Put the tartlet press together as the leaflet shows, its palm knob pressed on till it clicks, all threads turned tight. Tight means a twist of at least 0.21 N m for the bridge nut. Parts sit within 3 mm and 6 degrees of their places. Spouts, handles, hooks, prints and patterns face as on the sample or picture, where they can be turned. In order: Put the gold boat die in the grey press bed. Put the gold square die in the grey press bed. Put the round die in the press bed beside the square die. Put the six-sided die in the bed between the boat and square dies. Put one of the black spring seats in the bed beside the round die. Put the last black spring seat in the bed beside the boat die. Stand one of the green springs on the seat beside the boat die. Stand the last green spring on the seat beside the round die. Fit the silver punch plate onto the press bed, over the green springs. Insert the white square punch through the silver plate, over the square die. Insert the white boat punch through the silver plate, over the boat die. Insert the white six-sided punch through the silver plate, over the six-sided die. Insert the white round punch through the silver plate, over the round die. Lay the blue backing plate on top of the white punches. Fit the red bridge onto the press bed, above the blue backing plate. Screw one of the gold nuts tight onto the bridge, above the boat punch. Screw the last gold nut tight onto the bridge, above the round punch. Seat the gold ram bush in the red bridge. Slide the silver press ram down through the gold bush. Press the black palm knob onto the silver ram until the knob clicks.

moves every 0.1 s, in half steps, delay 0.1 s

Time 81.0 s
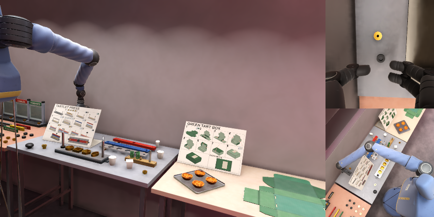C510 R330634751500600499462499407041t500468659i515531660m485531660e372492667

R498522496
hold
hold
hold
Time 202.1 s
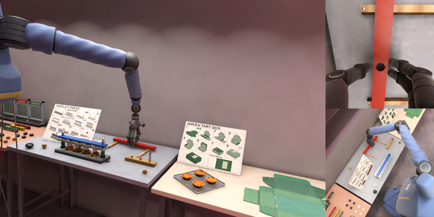C510 R456645687500600500457500410043t500467676i515532678m485532678e449495597

hold
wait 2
Rt500505500i500494500m500494500
hold
Rt500505500i500494500m500494500
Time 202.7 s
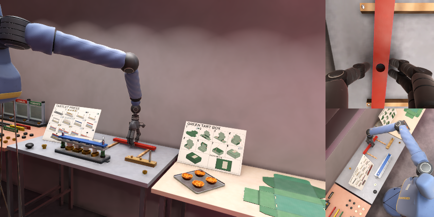C510 R456646687500600501457501410045t500465677i515532679m485533678e448496597

Rt500505500i500499499m500499499
Rt500505500
Rt500501500
Rt500507498i500491498m500491498
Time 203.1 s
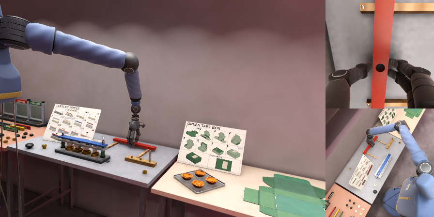C510 R456646687500600501457501410036t500472677i515530678m485530678e448496597

Rt500516494i500483496m500483496
Rt500523491i500478494m500478494
Rm500480494
Rt500523491
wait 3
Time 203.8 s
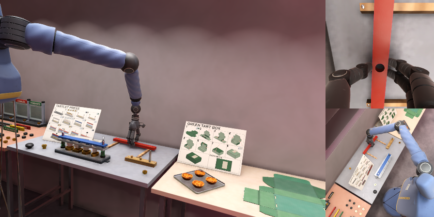C510 R456646687500600501457501410032t500473676i515527678m485527678e448496597

hold
hold
R498494499
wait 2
R498470496
R496448491
R486438464
R475438432
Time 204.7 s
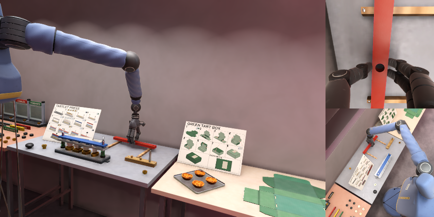C510 R456643687500600501456501410032t500473676i515527678m485527678e450493595

R468446412500498500500
R464454407e530474420
R454460408499498502500e525480426
R445458417e520486431
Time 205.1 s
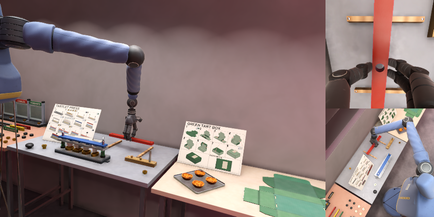C510 R450631669501600501457502410032t500473676i515527678m485527678e458486577

R433458424499498502500e514486444
R424456432e511486449
R417456440499498502500e507490465
R414456445
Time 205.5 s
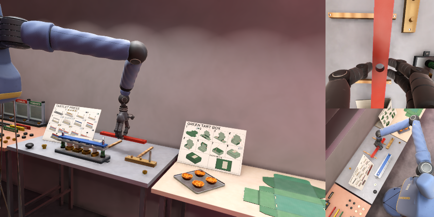C510 R436623652501600502458502409032t500473676i515527678m485527678e462482561

R410456452497498501500
R407456457
R405458461499498502500
R405458461499498502500
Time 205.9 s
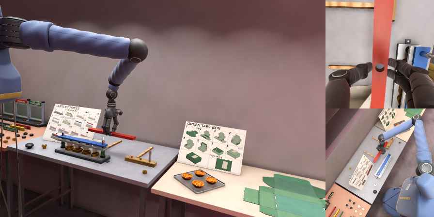C510 R417614641501600501459502409032t500473676i515527678m485527678e463480556

R405458461
R405458461497498501500e500488521
R404458462
R406460463499498502500
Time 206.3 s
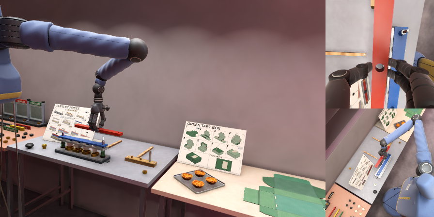C510 R397606633501600501461502408032t500473676i515527678m485527678e463479559

R412474465499498502500
R425490470
R455510483
R485524494e495510509
